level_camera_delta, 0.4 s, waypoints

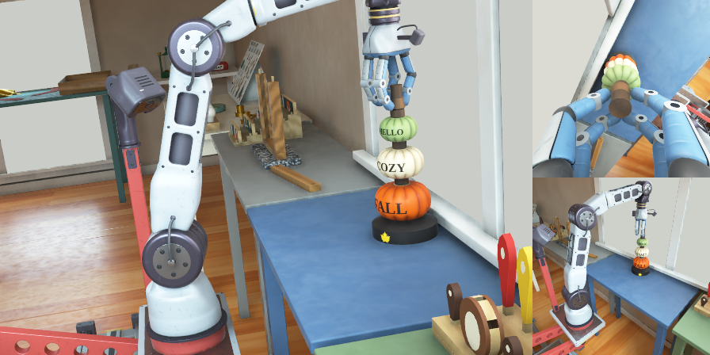R 218 238 1405, 0 100 0, -76 0 -65, 27, tips 18 -22 146, 18 21 147, -18 8 143, -18 -8 143. Camera 512, -3 25 97, 99 11 0

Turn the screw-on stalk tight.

R495500484501390500509t500497500i500505500m500516503r500484504
